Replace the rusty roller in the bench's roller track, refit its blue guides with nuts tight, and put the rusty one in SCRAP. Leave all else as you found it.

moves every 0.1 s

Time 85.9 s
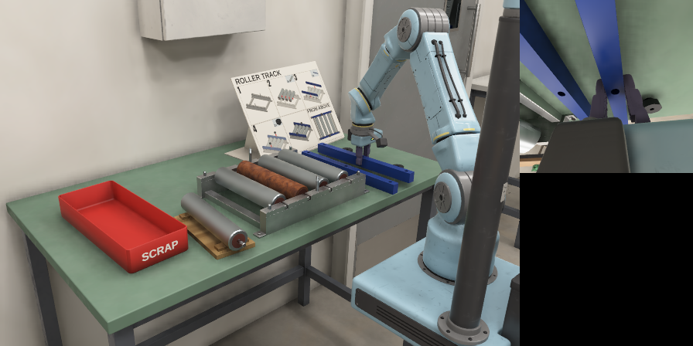C522 R579642617500600500576500565022e598534560

R499507500
hold
R500500499
hold
R500501499499500500536
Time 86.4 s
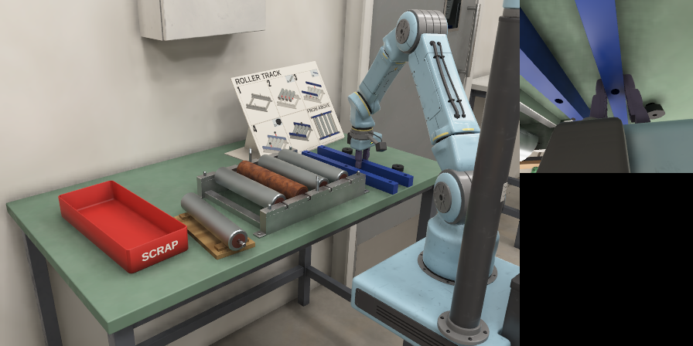C522 R579644617500600501576500565022e598535561

hold
R500500500
hold
hold
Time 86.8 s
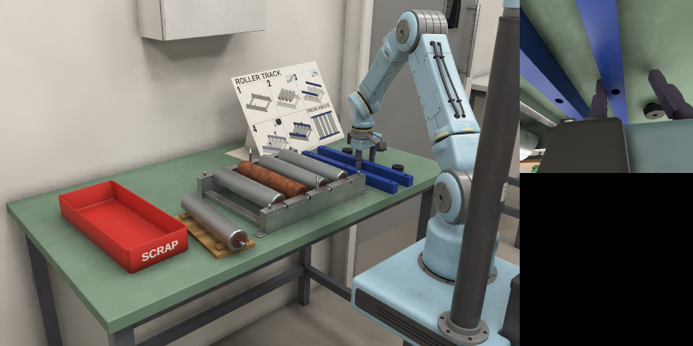C522 R578644617500600500576500565058e598535561

hold
R500499500
R499493499
R498485498
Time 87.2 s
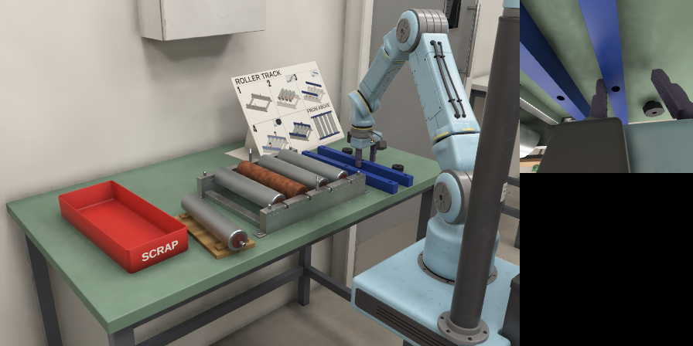C522 R578642617500600500576500565058e598535561

R498471498500499500500
R497460498500496500500
R490453493501486500500
R481453487502474501500
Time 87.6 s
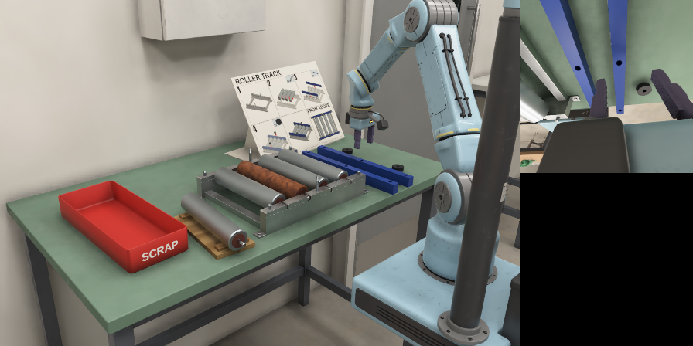C522 R575625615499600501566500575058e599528552

R472466479503460501500
R466481475504450501500
R461493473505446501500
R461499472506447500500
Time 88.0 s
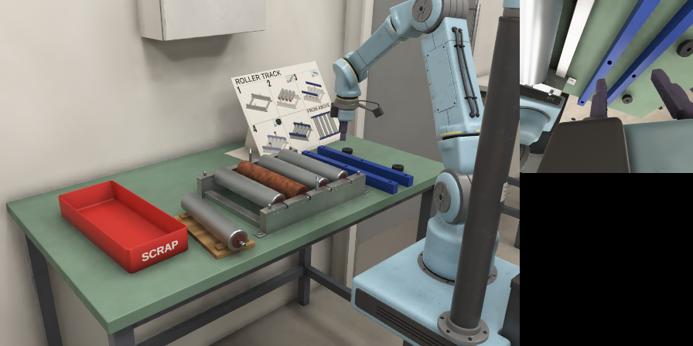C522 R560617604495600507498493600058e600522543

R460501471507445499500e500496492
R461500472508445498500e500497495
R462500474509447498500
R461500473509447497500
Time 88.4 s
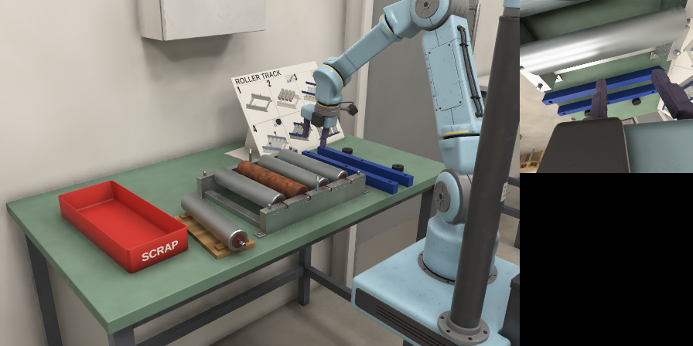C522 R543617591489599513426483565058e600520540

R461500472510446496500
R461500473510447495500
R461501472511447494500
R461502473512447493500
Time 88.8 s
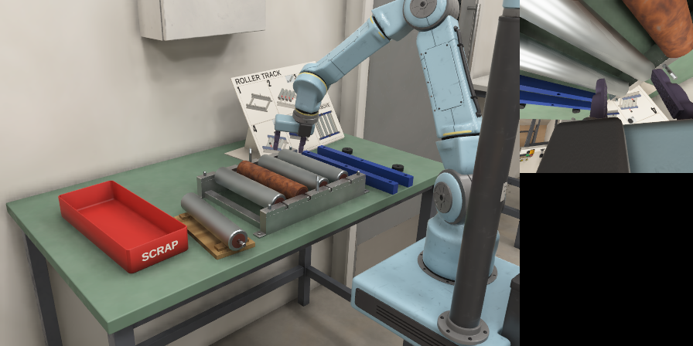C522 R526617579484597519402486488058e595521539

R465506475512452493500
R468513477511458493500
R477520484507471495500
R487526491504483497500
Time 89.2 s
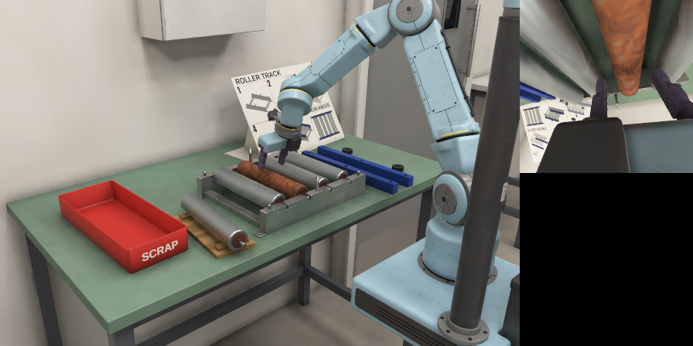C522 R514624571481595523422499438058e587524542

R495526497502493500500
R499523499
R501520500
R500516500
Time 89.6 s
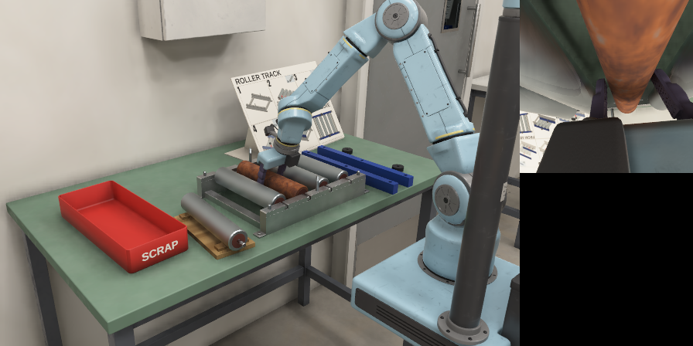C522 R513634570480595524424500435058e581528545

R500509500
hold
hold
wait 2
R499500499500500500460
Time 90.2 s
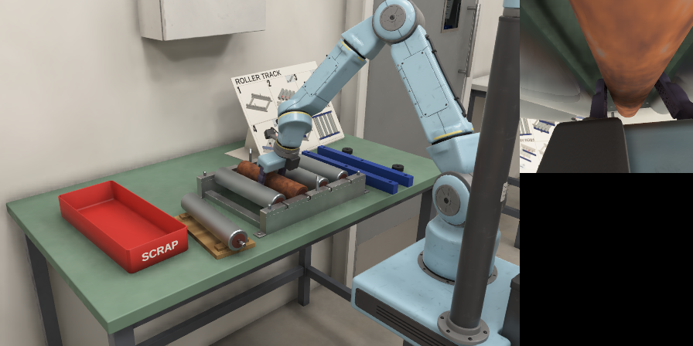C522 R513635570480595524424500435058e580528545

R499499498500501500460
R499499499500501500460
R500498500500500500490
R500492500500500500490
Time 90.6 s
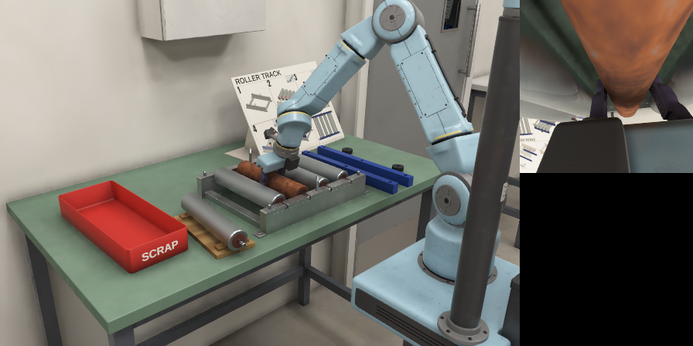C522 R513635570480595524423500436050e580528545

R500484500500500500490
R500474500
R498468499
R490467494
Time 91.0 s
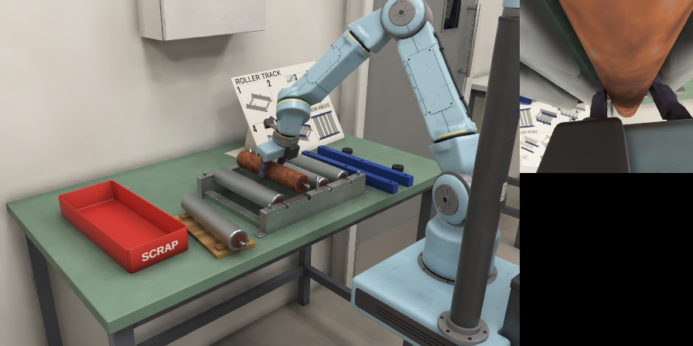C522 R513626570480595524424500436049e584525542

R480471489
R468480483
R459487477
R454493475500499500500
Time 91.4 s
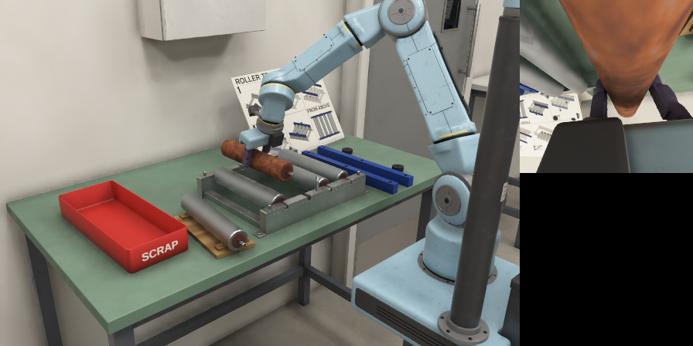C522 R503617564480595524423500436049e579525539

R453496474
R454498474500499501500
R454498475
R453498475500499501500
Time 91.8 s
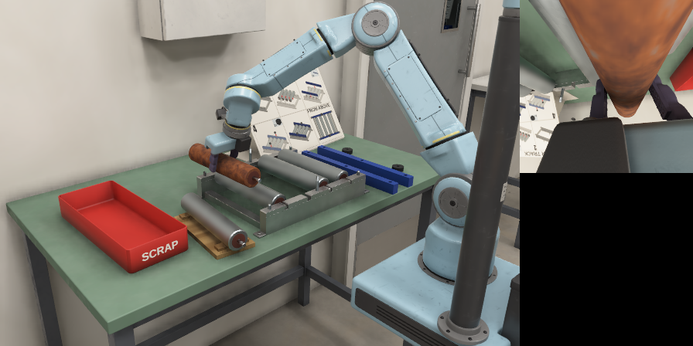C522 R480616552481595523424501435049e563532537

R454498475500499501500
R453498474
R454497474500499501500
R454498474500498501500
